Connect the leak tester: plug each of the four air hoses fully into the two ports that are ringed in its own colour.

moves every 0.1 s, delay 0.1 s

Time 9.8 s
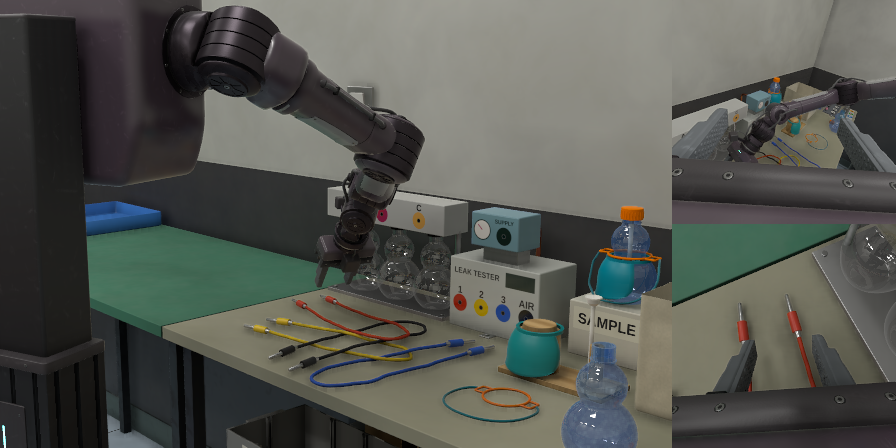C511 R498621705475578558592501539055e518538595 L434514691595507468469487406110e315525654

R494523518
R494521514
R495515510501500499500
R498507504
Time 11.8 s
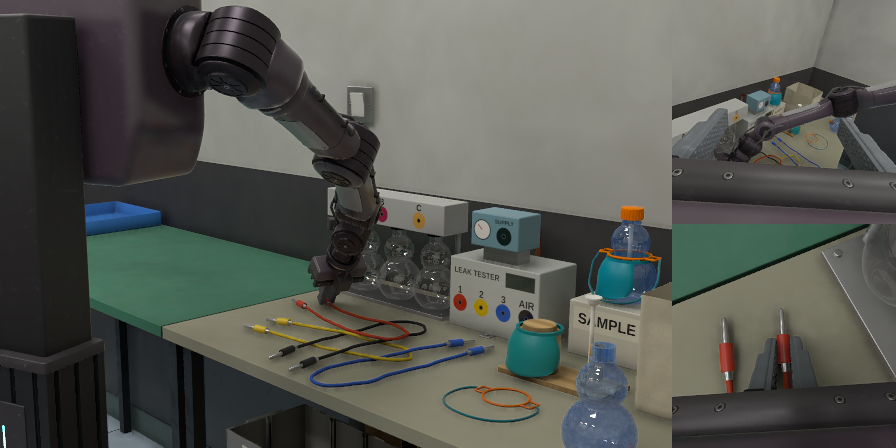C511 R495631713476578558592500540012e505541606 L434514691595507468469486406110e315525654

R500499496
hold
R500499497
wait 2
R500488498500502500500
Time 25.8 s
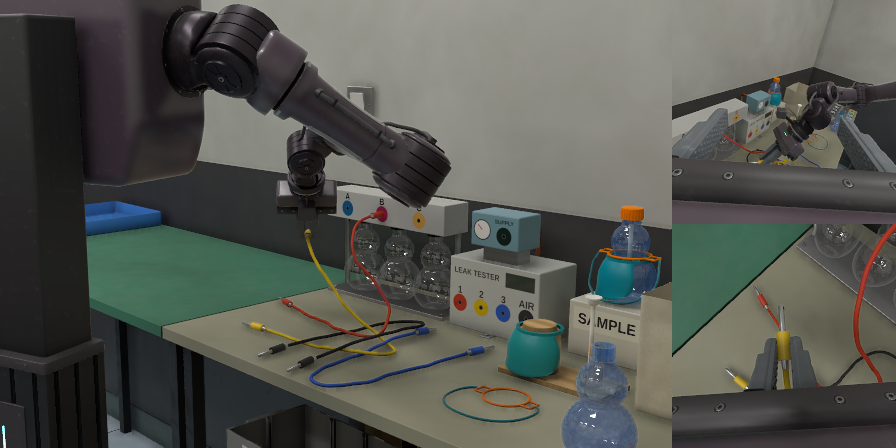C511 R490588675503580560600500494012e528543568 L434514691595507468469486406110e315525655

R532499493500519500500e503497497
R532499493500518500500
R533497494500518500500
R533496495500518500500
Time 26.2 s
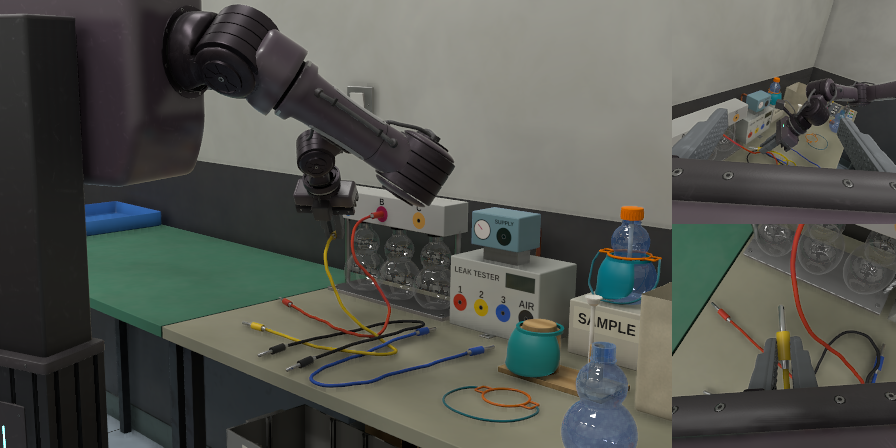C511 R504587672520580557594500467012e529542566 L434514691595507468469486406110e315525655

R532495497499518500500
R532494500499519500500
R532493505500519500500
R532493509500518500500
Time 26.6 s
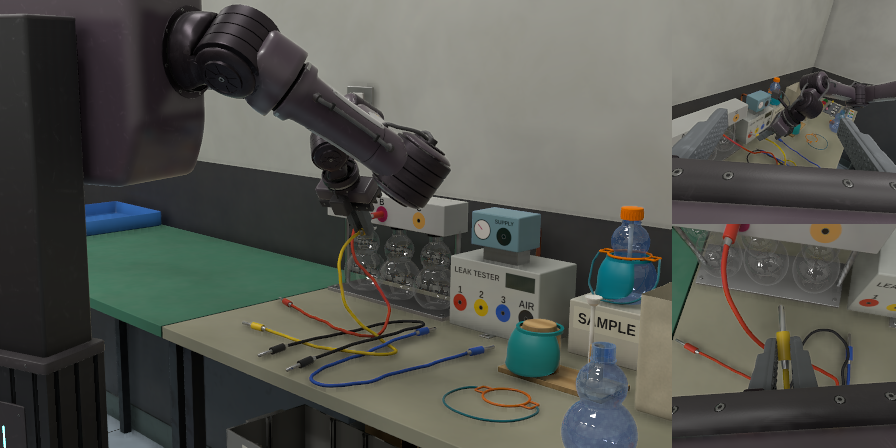C511 R519585673535580549581500442012e527543571 L434514691595507468469486406110e315525655

R530495513500516500500
R527497515500513500500
R521498513500508500500
R514498510500504500500
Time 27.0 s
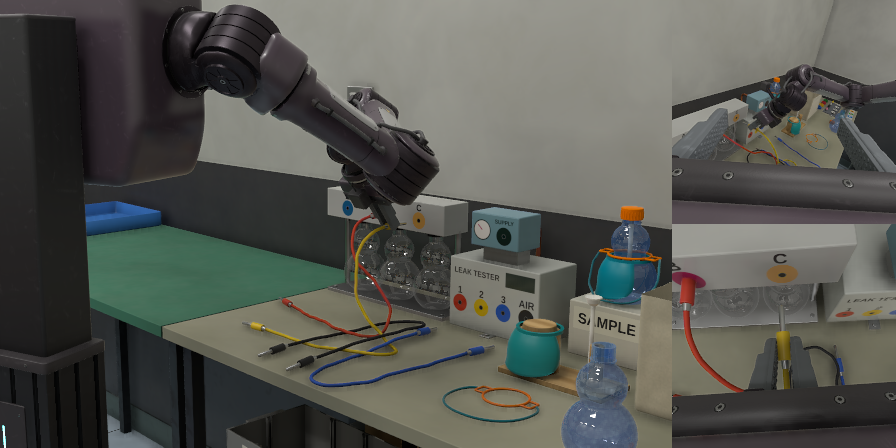C511 R530584680543580541568500427012e524542579 L434514692595507468469486406110e315525655

R507498505
hold
hold
hold
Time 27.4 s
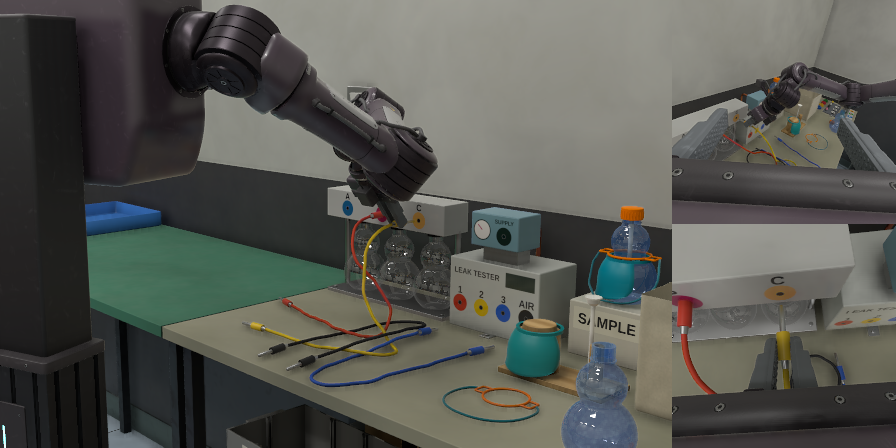C511 R532584681544580540567500426012e524542580 L434514691595507468469487406110e315525654

hold
hold
R502500501
R506501504500501499500
R508500506
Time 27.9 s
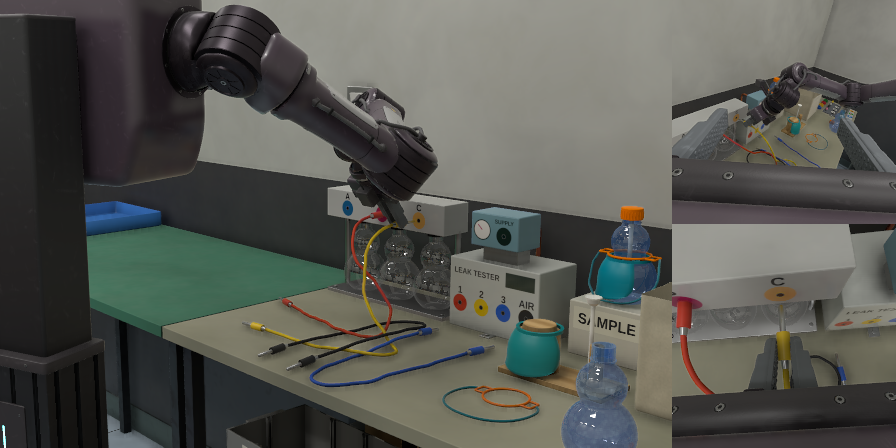C511 R533584682544580540567500426012e524541581 L434514691595507468469486406110e315525655

R509499507e503492505
R510498508
R511499508
R511499509
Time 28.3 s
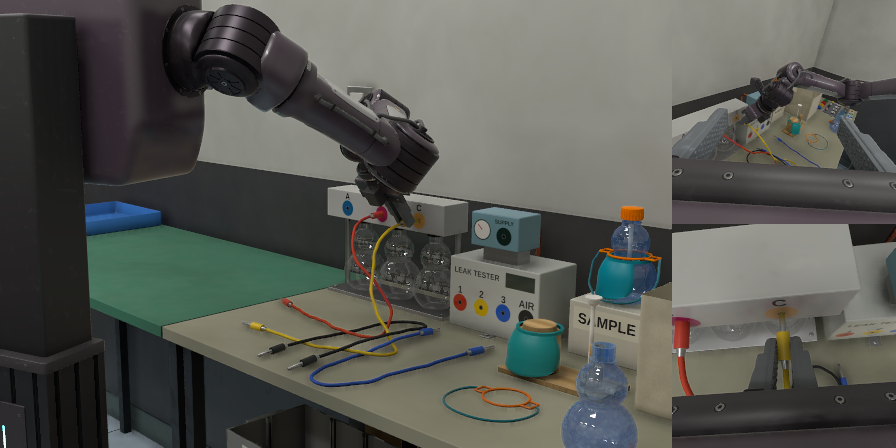C511 R537584686544581539567499426012e525539583 L434514691595507468469487406110e315524654

R514498511
R515499512
R517499513
R519499515
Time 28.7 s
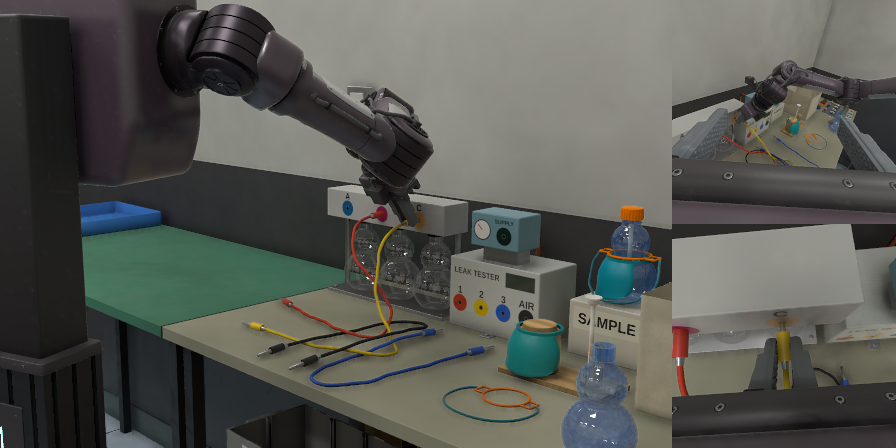C511 R538584687543582538568499426012e524537586 L432513690595507468469487406110e316525655

R519499515
R516499513
R512499509
hold
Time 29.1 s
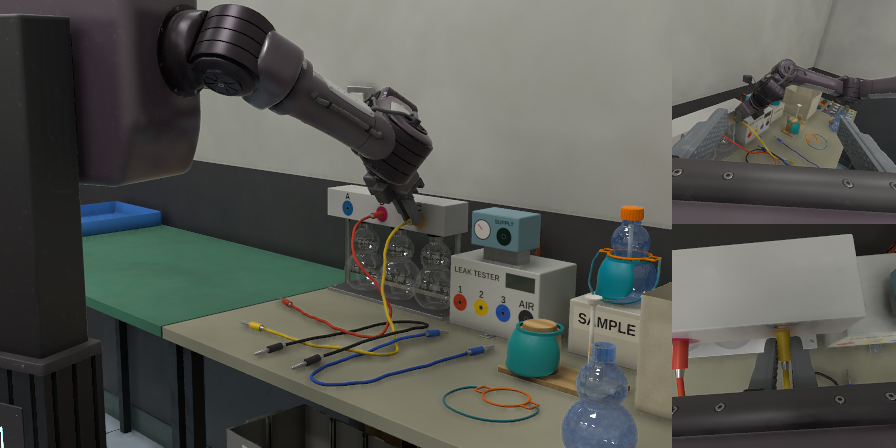C511 R540584689543582538567499426012e524537587 L433513690595507468469487406110e316525655

hold
R506499504
R501499499504501498518
R499499498
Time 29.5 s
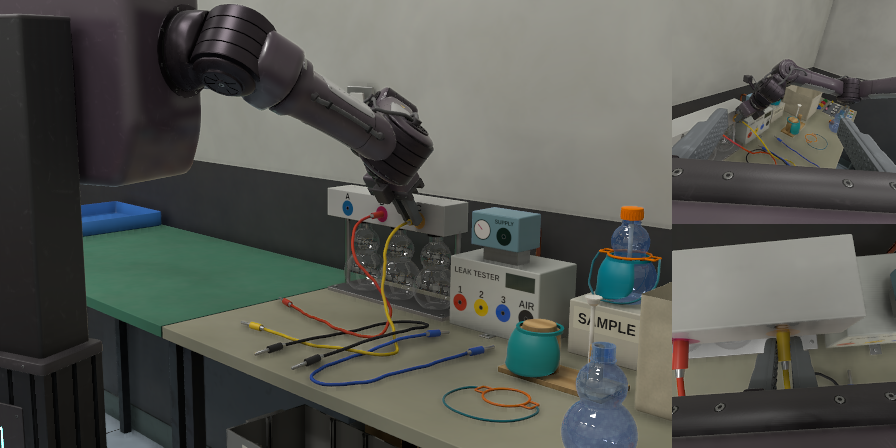C511 R540584689544581539567499426012e525537586 L434514692595507468469486406110e316525655

R499499498502500499500
hold
hold
hold
